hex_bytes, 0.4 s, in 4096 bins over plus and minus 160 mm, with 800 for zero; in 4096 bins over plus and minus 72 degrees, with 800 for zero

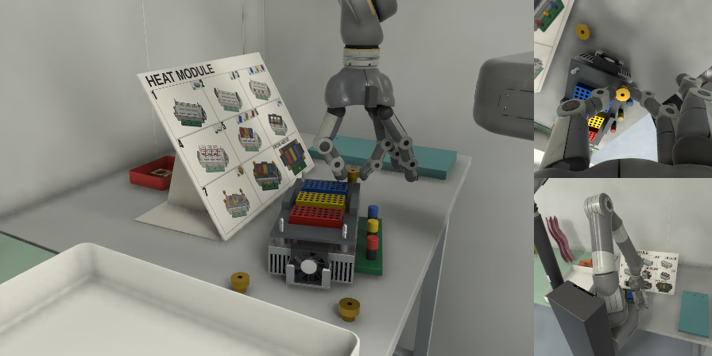R 151 263 745, 0 100 0, 99 0 15, 19, tips 0 -23 176, 30 95 176, 0 19 178, -30 94 176. Base. Camera 361, 0 35 94, 100 0 0

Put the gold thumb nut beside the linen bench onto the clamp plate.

7F47FE815801800CD0F9C800800800800800800800800800800800800800800800
